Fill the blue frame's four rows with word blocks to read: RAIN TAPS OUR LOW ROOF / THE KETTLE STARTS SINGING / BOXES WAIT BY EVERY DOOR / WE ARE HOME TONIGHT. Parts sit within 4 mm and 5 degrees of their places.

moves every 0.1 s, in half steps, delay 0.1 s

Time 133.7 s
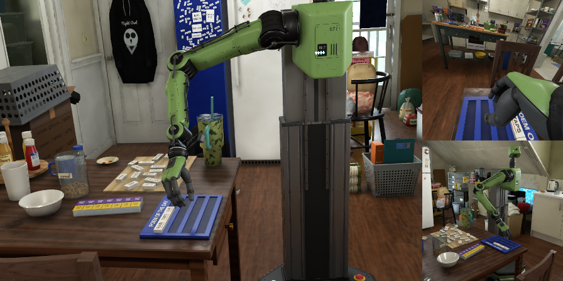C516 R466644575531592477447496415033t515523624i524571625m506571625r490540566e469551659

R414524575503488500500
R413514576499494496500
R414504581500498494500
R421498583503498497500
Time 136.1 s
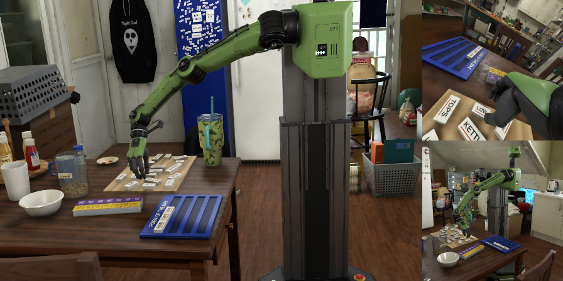C516 R424649655512599498475501403033t515523624i524571625m506571625r490540566e476556673

R502502499
R510518497501500502500
R519534495504502505500
R517538496504502507500
R506530498502500509500
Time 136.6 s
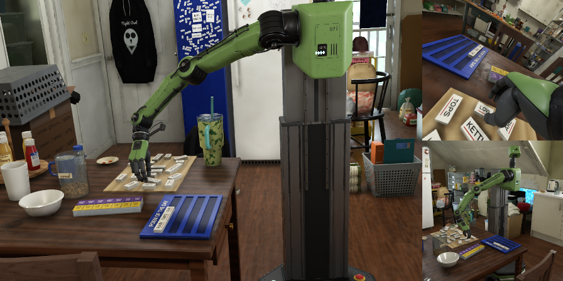C516 R426653655511599499475502403033t515523624i524571625m506571625r490540566e477557674

R502526499501500510500
R502522499501500510500
R502514499
R501508502500500503500
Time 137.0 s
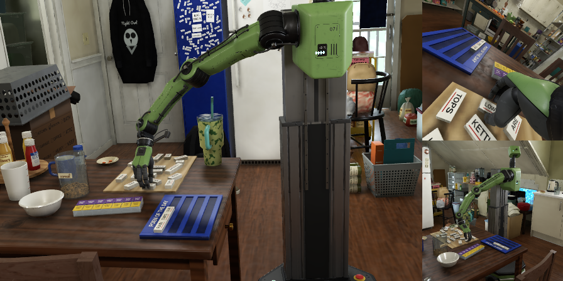C516 R427659654504600500474501403033t515523624i524571625m506571625r490540566e479560675

R500504500500500503500
R500502500
hold
hold
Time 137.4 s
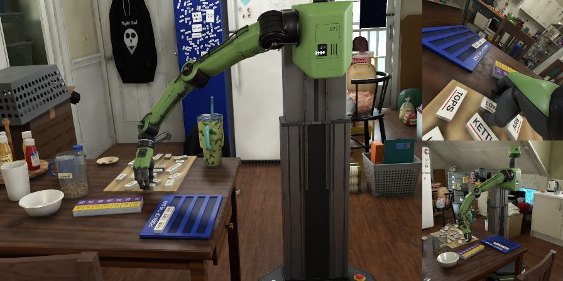C516 R426660654502600500474501403033t515523624i524571625m506571625r490540566e479561675

hold
hold
R500498500
hold
R500498500
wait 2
Rt500504500i500496500m500496500
hold
Rt500504500i500496500m500496500
Rt500503500i500496500m500496500
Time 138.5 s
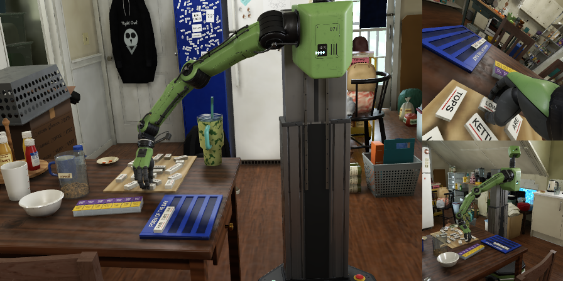C516 R426659654502600500474501403026t515526624i524567625m506567625r490540566e479561675

Rt500503500i500496500m500495500
Rt500499500i500501500m500499500
Rt500505499i499499500m500499499r500500499
Rt501510497i499497499m500497498r500500497
Rt501513497i499495499m500495498
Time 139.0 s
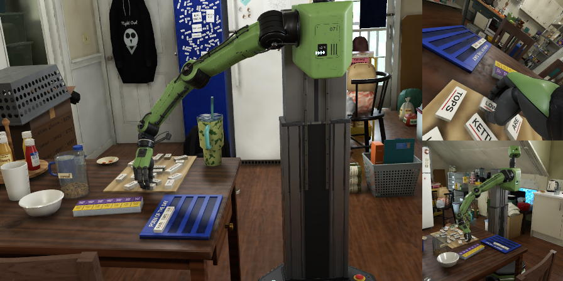C516 R426659654502600500474501403024t515527624i524566625m506566625r490540565e479561675

Rt501511497i499495498r500500497
R500496500499500498500i499494498m499494498r500500497
R500492500500500497500
R500484500500500494500r500501497
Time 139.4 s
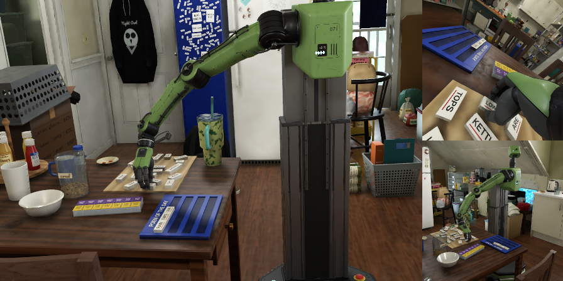C516 R426659654503600500474501403022t515529624i523565625m506565625r490540561e479561675

R500474500499500490500m500494498
R498462501498500486500r500501497
R497452500499500483500
R483438504501502483500
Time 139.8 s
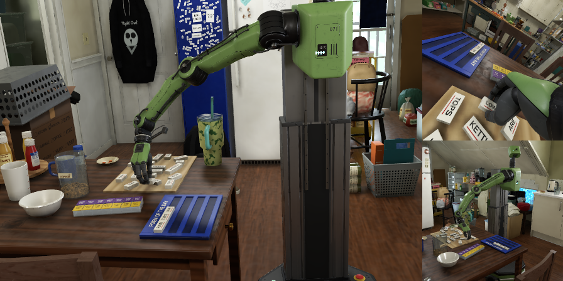C516 R426653654511599499475502403022t515528624i523565625m506565625r490542558e477558674

R459422511508504488500r500501498
R443410504512506490500
R442406484515510490500
R457426452512514487500
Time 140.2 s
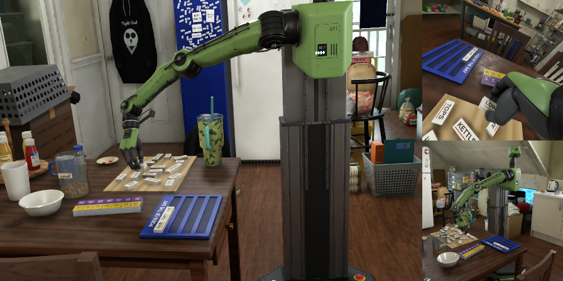C516 R418637655520598504472510405022t515528624i523565625m506565625r490543556e472550670

R483462418510516484500
R514502402506516482500
R537530401501514483500
R553544411497512487500t500511497r500501500
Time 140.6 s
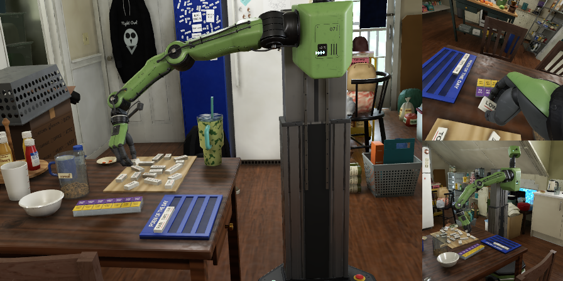C516 R417631639532594508464520409022t515528624i523565625m506565625r490543556e467542661

R563546416495510488500
R568544419494508490500
R572540421494508490500
R575536421492510491500
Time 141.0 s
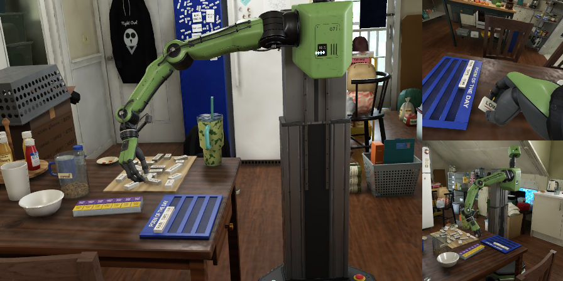C516 R430640622540591503459521411022t515529624i523565625m506565625r490544556e466541659

R578530422494510492500
R579524420492510494500
R578518419492510496500
R573514413488512502500
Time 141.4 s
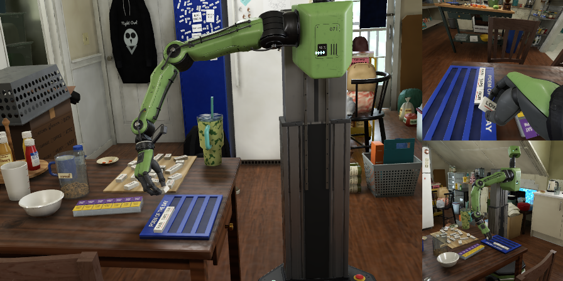C516 R448647603545589494453518413022t515529624i523565625m506565625r490544556e466542658

R563508408485514507500
R556502405483518511500
R556496408483524511500
R564488415485526507500
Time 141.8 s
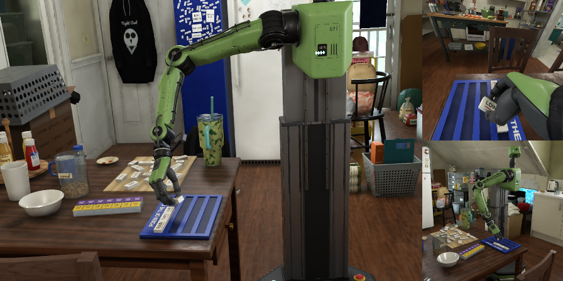C516 R459648586539590482444507418022t515529624i523565625m506565625r490544556e468546659

R577478427489526499500
R588468439491524492500
R592462448491524489500
R595454457491522486500
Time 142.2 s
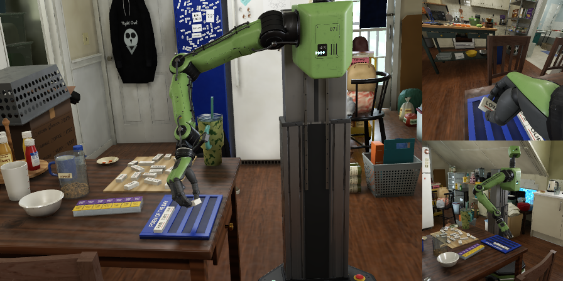C516 R475642571536588468430502429022t515529624i523565625m506565625r490544556e470553661

R595448467491522484500
R584448476493518482500
R567454486493514485500
R543468492497510490500
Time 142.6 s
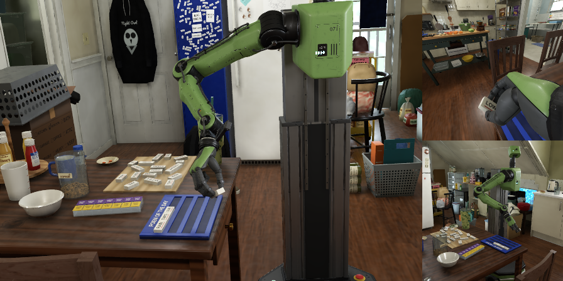C516 R494632565540581458421507439022t515529624i523565625m506565625r490544556e473558663

R521484498
hold
hold
hold
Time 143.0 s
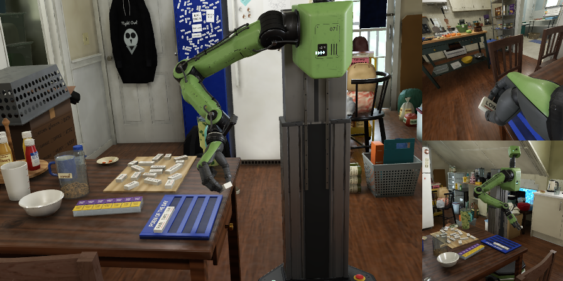C516 R498629564541580455419509442022t515529624i523565625m506565625r490544556e473559663

hold
B501500499
B510500492
B525500479
R499502496 B541498462
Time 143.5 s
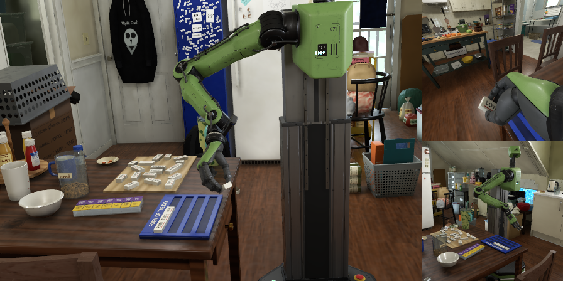C516 R498629563541580455419509441022t515529624i523565625m506565625r490544556e473559662

B549497449
B548497451
B538497461
B522498474
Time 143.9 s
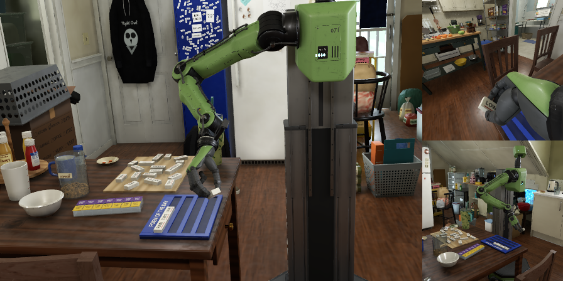C516 R488629554536580452414509450022t515529624i523565625m506565625r490544556e473558655

hold
hold
R503498503
Rt499511498i500495499
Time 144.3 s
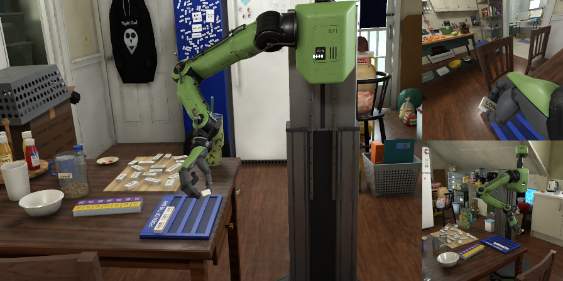C516 R483629554534580450412509454022t515529624i523565625m506565625r490544556e473558655

hold
hold
hold
hold
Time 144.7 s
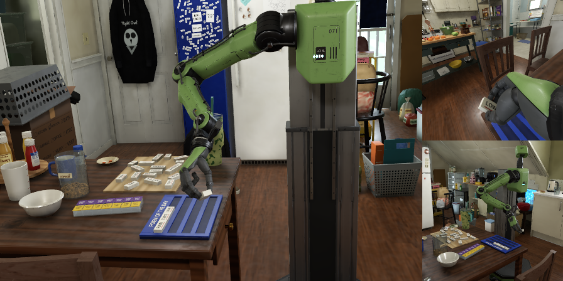C516 R483629554534580450412509454022t514528624i524565625m506565625r490544556e473559655

hold
R499502501t501511497 B500500500
R491508513506506503500
R480516528512512505500
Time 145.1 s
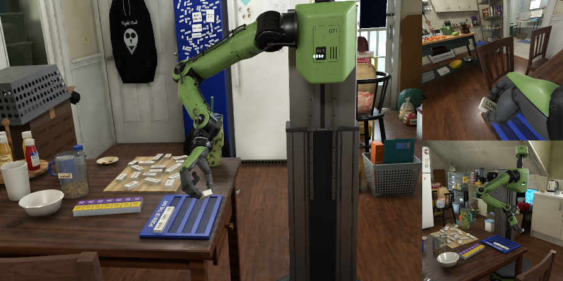C516 R483629554534580450412509454022t514528624i524565625m506565625r490544556e473559655

R470522543519520509500
R461528556522524512500
R457528563523526513500
R455526565525526514500t502511497
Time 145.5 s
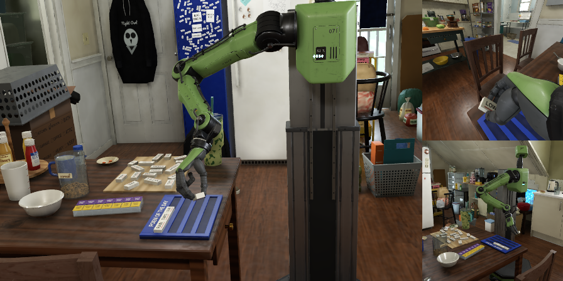C516 R477634562524587456406508466022t514528624i524565625m506565625r490544556e473557656

R457522569524526516500
R459520570524526516500
R460518572524524516500
R462518573524524516500
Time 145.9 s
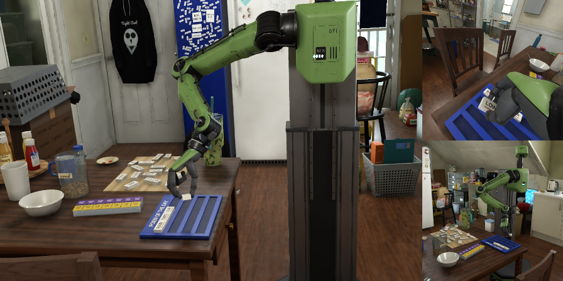C516 R467639576507595469401503485022t515528624i524565625m506565625r490544556e473556657

R460516574524526516500
R462518576524526516500
R466522577525524514500
R470530575525524511500
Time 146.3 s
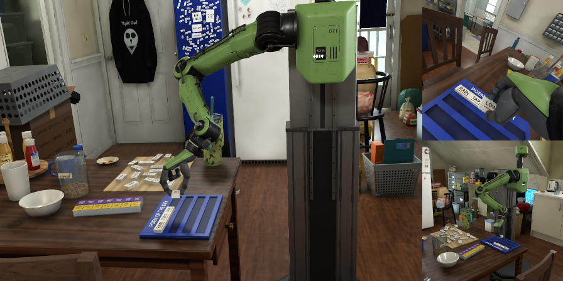C516 R458642592493599484400493502022t515528624i524565625m506565625r490544556e475557660

R479536559522520506500
R488542540516514501500
R497538519508508497500
R502530507504504496500
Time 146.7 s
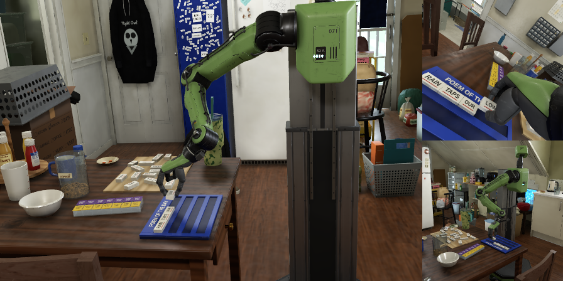C516 R453650605488599501402488515022t515528624i524565625m506565625r490544556e481565663

hold
R503504500
hold
hold
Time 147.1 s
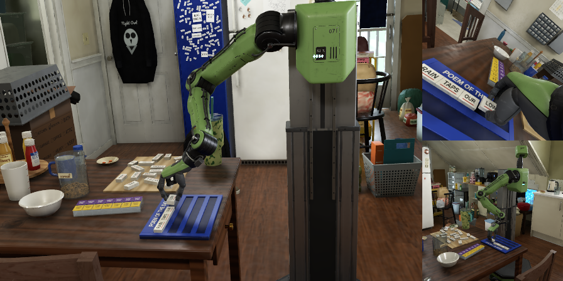C516 R454654606490599503402490516022t515528624i524565625m506565625r490544556e484568663

R500508500497500497500
R499516501494500497500
R497520503496500496500
R499516501
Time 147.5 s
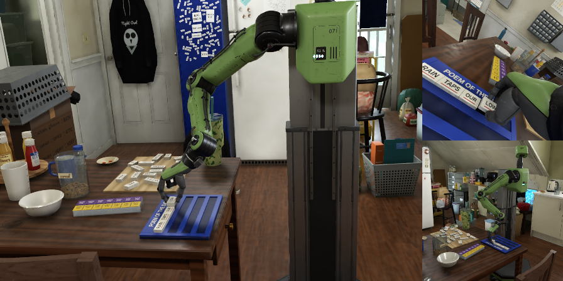C516 R454656606491600501402491516022t515528624i524565625m506565625r490544556e484569664

R501510499
R500506500499500499500
R500504500
hold
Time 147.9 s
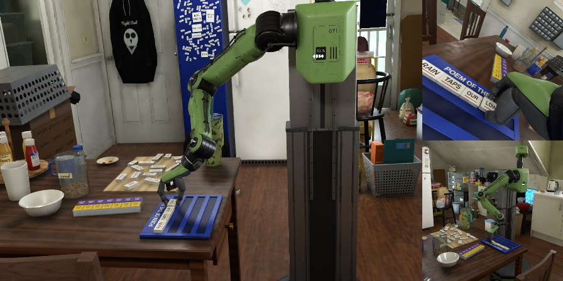C516 R454658606493600500402493516022t515528624i524565625m506565625r490544556e485570664

R503500500
R504500498
R503500497
R501500496
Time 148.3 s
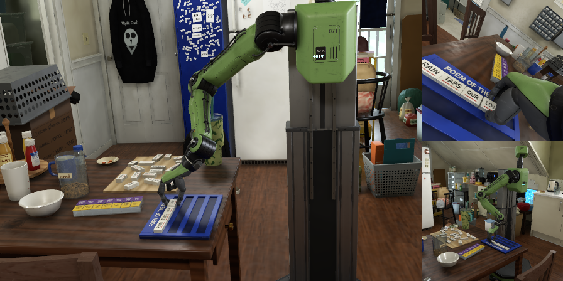C516 R454658606493600500402493516022t515528624i524565625m506565625r490544556e486570664

R501502496500500500500
R501502496
hold
hold
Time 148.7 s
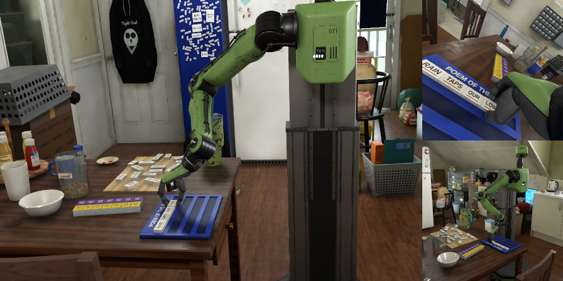C516 R454658605493600500402494516022t515529624i524565625m506565625r490544556e486571664

Rt502509498i500496499m500495498
Rt501503500i500499500m500498500
Rt500499500i500501500m500501500
Rt500498500i500502500m500502500
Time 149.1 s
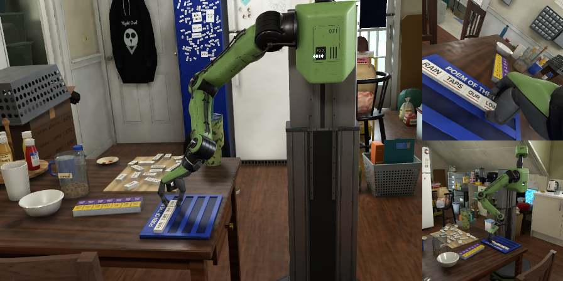C516 R454658605493600500402494517023t515528624i524566625m506566626r490544556e486571664

Rt500497500i500502500m500502500
hold
hold
Rt500498500
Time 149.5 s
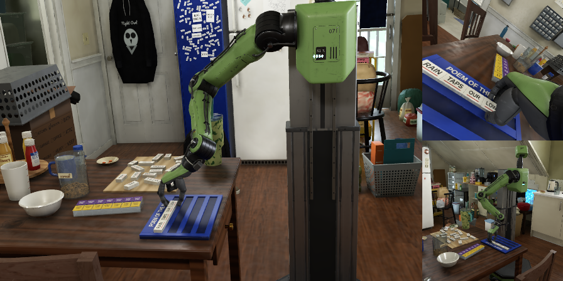C516 R454658605494600499402494516027t514527624i524568625m506568626r490544556e486571664

Rt500498500
Rt500498500
Rt500498500
Rt500498500
